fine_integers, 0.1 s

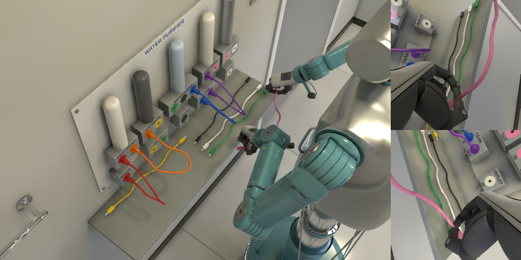R 384 -245 955, 17 -16 -97, 87 49 7, 0, tips 19 37 107, 19 53 109, 7 45 63. L 340 51 955, 18 25 -95, -84 54 -2, 0, tips 19 -35 106, 22 -50 108, 7 -45 63. Base. Camera -47 845 2273, 35 -47 -81, -80 -61 0
38426,-24501,95525,14821,25002,-776,0,1856,3708,10712,1882,5325,10871,655,4491,6268,33975,5104,95503,-13793,24998,1881,0,1880,-3489,10620,2247,-5011,10798,665,-4475,6293,0,0,0

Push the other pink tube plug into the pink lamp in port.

38218,-24420,97630,12875,26026,-186,39,1809,4532,10302,2058,4470,10367,656,4493,6259,32947,3617,97275,-11602,25917,1538,9,1833,-4117,10315,2083,-4436,10392,667,-4477,6283,-5,1,0
